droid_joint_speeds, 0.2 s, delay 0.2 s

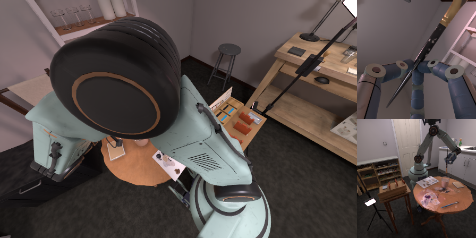R joints -44 20 110 -73 100 54, 407 89 303, 39 -90 -18, 92 40 1, 4, tips 0 -13 146, 8 7 144, -5 6 144. Torso joints 166. Base. Head -45 55. Camera 31 159 665, 41 -40 -82, -71 -71 0

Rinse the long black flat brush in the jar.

[0.04, 0.29, 0.07, 0.03, -0.13, 0.34, 1.00, 0.000, 0.000, 0.000, 0.000, 0.000, 0.000, 0.000, 0.000, 0.000, 0.000, 0.000, 0.000, 0.00, 0.00, 0.00]
